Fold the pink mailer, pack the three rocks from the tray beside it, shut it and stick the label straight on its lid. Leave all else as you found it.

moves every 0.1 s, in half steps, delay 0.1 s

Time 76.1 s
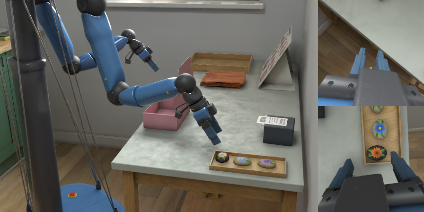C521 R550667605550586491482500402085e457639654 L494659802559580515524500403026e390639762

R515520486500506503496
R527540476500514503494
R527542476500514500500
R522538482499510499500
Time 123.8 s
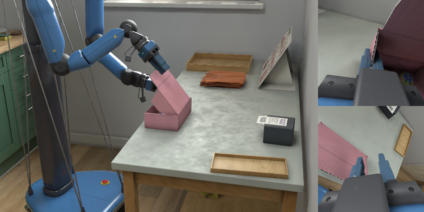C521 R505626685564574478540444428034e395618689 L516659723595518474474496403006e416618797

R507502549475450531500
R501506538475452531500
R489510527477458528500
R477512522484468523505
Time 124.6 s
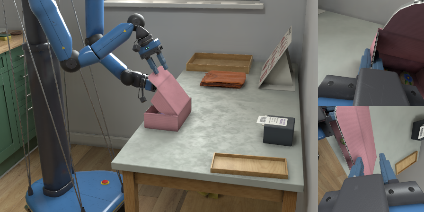C521 R500632699544589486585454473043e405615693 L516660723595517474474496404006e416618797

R493550499503500511500
R503548497503500511500 L504500501500498503500
R507532495502502507500
hold
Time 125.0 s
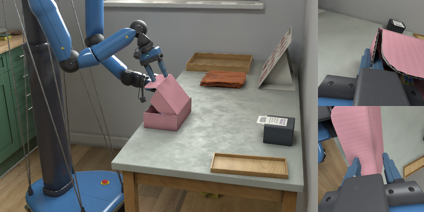C521 R499640700536592489588462472051e404615692 L516660723595517474474496404006e416618797

hold
R503510494500500500500
hold
hold
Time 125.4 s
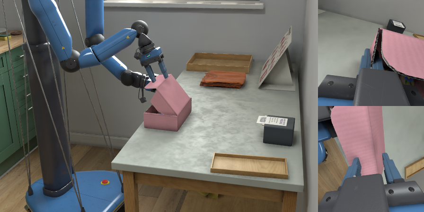C521 R499641700535593490589463472050e405615692 L516660723595517474474496403006e416618796

L501498501500498503517
R503508497
hold
hold
hold
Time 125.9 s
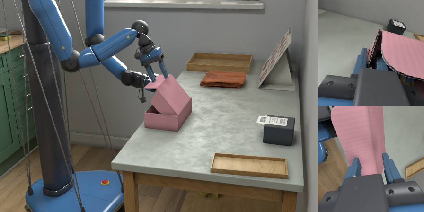C521 R499641700535593490589463471050e405615692 L516660724595517474475496403023e416618796

R501508496
L497500500
L476496505
L450490514
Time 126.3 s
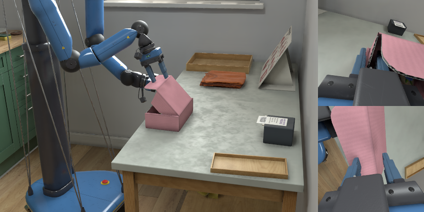C521 R499641700535593490589464472051e405615692 L516660724595517475475496403023e416618797

L429490522
L424488528503500503497
L444494535512496516500
L469502540523492534500
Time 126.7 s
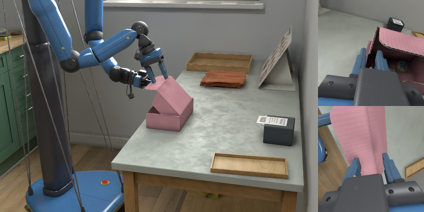C521 R499642699535593489589463472050e405615692 L501657729595521476476497403023e413615808

L494506546521486548500
L510506552513480557500
L522504550502478561497
L535502539493478561494
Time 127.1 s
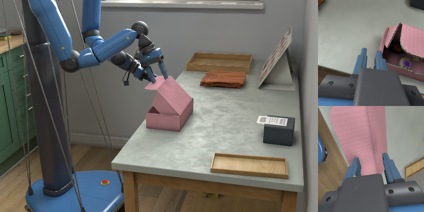C521 R499642699535593489589463472051e405615692 L500658740582557491487502401017e408613812

L555496525490490556500
L576490509486506549497
L594490491490528534500
L606494475498552520500
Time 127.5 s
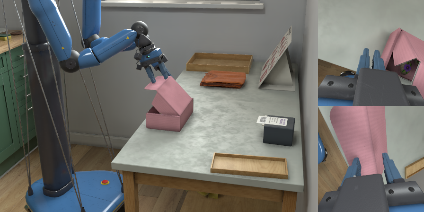C521 R499641699535593489588463472051e405615692 L514656744553583487490490401011e411618793

L597502458502562510500
L582508445502566504497
L564516432503566506500
L551518419503564508500
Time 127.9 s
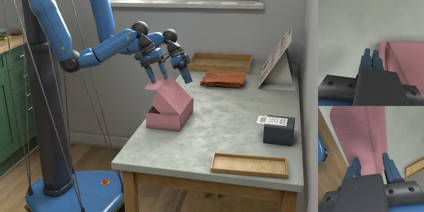C521 R499642699535593489589463472051e405615692 L535657734535587466447489416007e436618781

L533524406503564511500
L519530396505564515500
L503534398507558517500
L491536406505552515493
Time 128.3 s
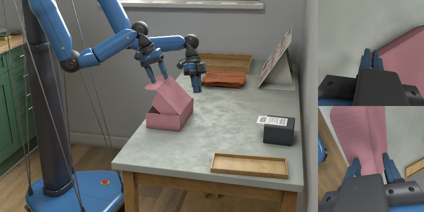C521 R499642699535593489589463472051e405615692 L541663713507591458415484450007e461610770

L482536419504546514500
L475536435501540511500
L472534450499530507500
L470532465499516504500
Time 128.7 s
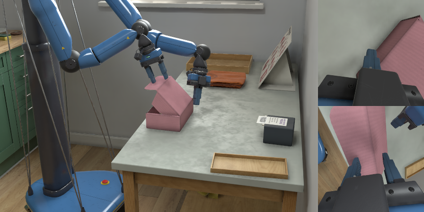C521 R499642699535593489589463472051e405615692 L537671696484591461405475481000e478597757

L470526476500506503500
L475520483
L475514486
L473510489
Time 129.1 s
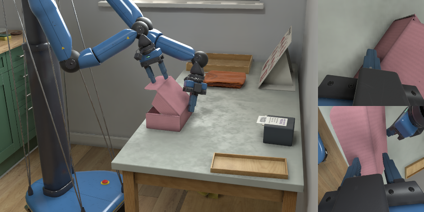C521 R499642699535593489589463472051e405615692 L531676691481591462405474486000e479593752

R503510500499502499490 L474508493
R503524500
R503534500500502497487 L490508499
R506538500
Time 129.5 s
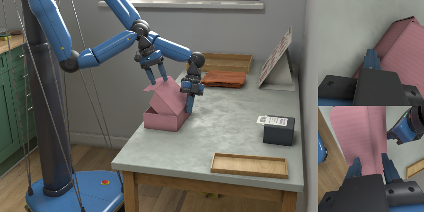C521 R498645700535593488589464471040e404615692 L528677690481591462404474486000e476596752

R507538498500502497500
R506538500501502496500
R503536500500502494500
R499536501500500492500
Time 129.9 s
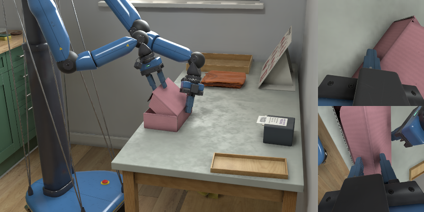C521 R498652700535593488588462470039e402616692 L528677690481591462404474486000e476596752

R496536502498500490500
R496536502498500490500
R494538500497500492503
R496538499497500492500
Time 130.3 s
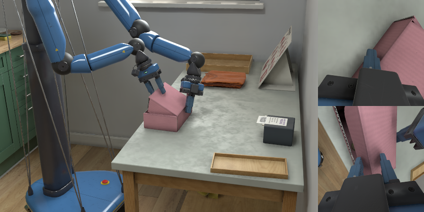C521 R497659700541590486585457471040e396617691 L528677690481591462404474486000e476596752

R499530499498500493500
hold
hold
R504502498499500499497
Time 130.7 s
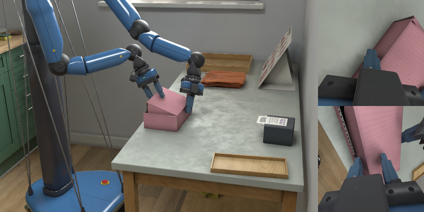C521 R496664701544589485584454471043e393618690 L528677690481591462404474486000e476596752

hold
R503500497501500499509
hold
hold
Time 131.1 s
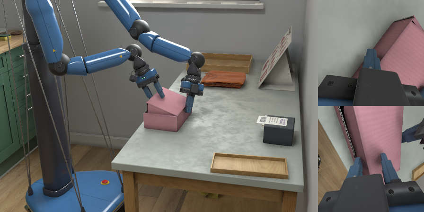C521 R496664701544589485584454471042e393618690 L528676690481591462404474486000e476596752

hold
hold
hold
hold
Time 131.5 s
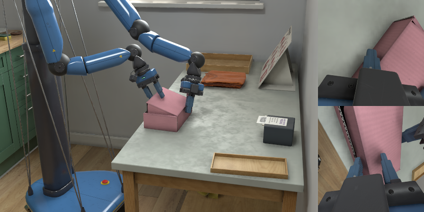C521 R496664701544589485584454471043e392618690 L528676690481591462404474486000e476596752

R504496498504502514516
R501494499508504526519
R496500502511502529500
R488508505510502528500 L497508500500500500500
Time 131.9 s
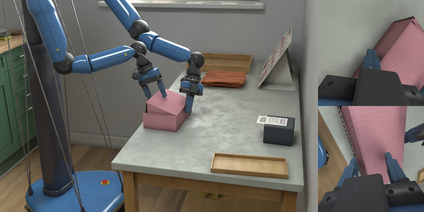C521 R495664701532594489589466468062e398617691 L527677689481591462405474486000e475596752

R488516505505502518500
R492524503502500507500
R492528503
R493526502
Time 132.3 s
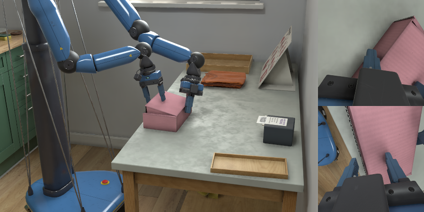C521 R493667702522597492591477467062e402616692 L527677689481591462405474486000e475596752

R496524502
R497522500
R499520499
R499520499
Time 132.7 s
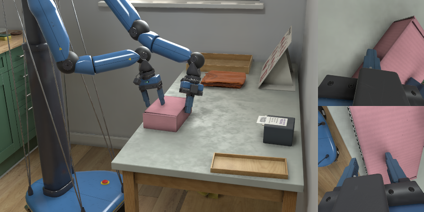C521 R493672702522597492591477467062e401616691 L527677689481591462405474486000e475596752

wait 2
R500508500
hold
R499504499 L499504501
R497484500 L504486498
